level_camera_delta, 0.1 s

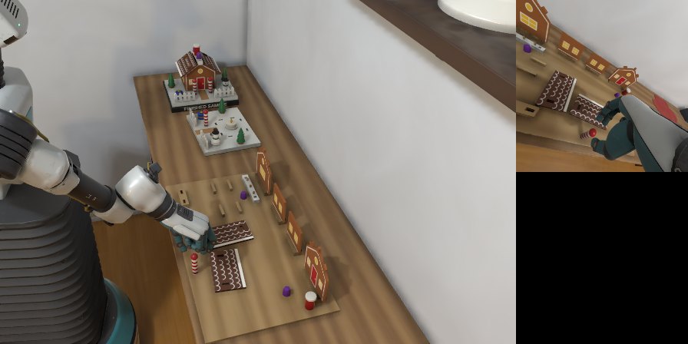R -124 856 829, -1 100 0, 100 1 4, 31, tips 15 24 125, 24 70 125, 7 70 126, -10 40 66, -21 39 60. Base. Camera 955, 2 60 80, 100 -3 0

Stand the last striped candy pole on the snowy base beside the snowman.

R500510500500500500501t500500500i499500500m500500500r500500499l500500500 B500500500
